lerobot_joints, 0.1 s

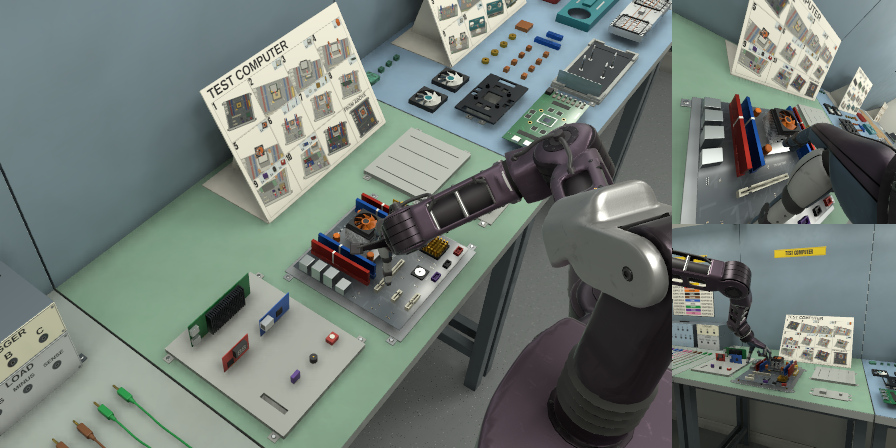R joints 78 64 -115 99 35 -62 111, 479 -379 75, 1 1 -100, 66 -75 0, 81, tips 13 -10 103, 20 87 105, 6 90 105, -8 33 55, -18 33 50. Torso joints 796. Base. Camera 43 357 1043, 41 -56 -72, -80 -60 0
{"j1.pos": 78.3, "j2.pos": 63.9, "j3.pos": -115.1, "j4.pos": 98.8, "j5.pos": 34.8, "j6.pos": -62.4, "j7.pos": 111.5, "grip.pos": 100, "thumb_x.pos": 12.9, "thumb_y.pos": -10.4, "thumb_z.pos": 103.3, "index_x.pos": 19.8, "index_y.pos": 87.1, "index_z.pos": 105.0, "middle_x.pos": 5.6, "middle_y.pos": 89.6, "middle_z.pos": 105.2, "ring_x.pos": -8.0, "ring_y.pos": 33.3, "ring_z.pos": 55.3, "little_x.pos": -17.7, "little_y.pos": 32.7, "little_z.pos": 49.7, "t1.pos": 796.4, "forward.pos": 0.0, "left.pos": 0.0, "turn_left.pos": 0.0}

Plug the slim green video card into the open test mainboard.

{"j1.pos": 78.5, "j2.pos": 61.2, "j3.pos": -114.4, "j4.pos": 98.1, "j5.pos": 35.4, "j6.pos": -62.8, "j7.pos": 110.2, "grip.pos": 79, "thumb_x.pos": 12.9, "thumb_y.pos": 0.7, "thumb_z.pos": 104.3, "index_x.pos": 19.6, "index_y.pos": 75.7, "index_z.pos": 105.1, "middle_x.pos": 5.6, "middle_y.pos": 77.6, "middle_z.pos": 105.2, "ring_x.pos": -8.0, "ring_y.pos": 33.3, "ring_z.pos": 55.4, "little_x.pos": -17.5, "little_y.pos": 32.7, "little_z.pos": 49.8, "t1.pos": 796.4, "forward.pos": 0.0, "left.pos": -0.1, "turn_left.pos": 0.0}
